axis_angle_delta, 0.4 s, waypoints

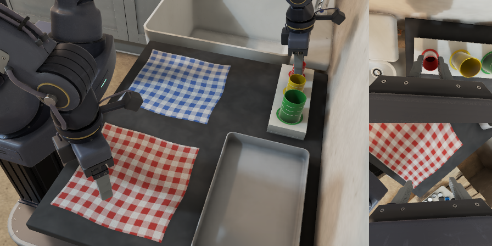R 363 -289 144, 0 0 -100, 77 -64 -1, 81. L 680 248 58, 19 0 -98, 1 -100 0, 31. Base. Camera 630 -592 676, -21 65 -73, 95 31 0

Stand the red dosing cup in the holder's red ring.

right position: 0.0 0.0 0.0
left position: 0.0 0.0 -0.9; gripper: 2.5
base: 0.0 0.0 0.0
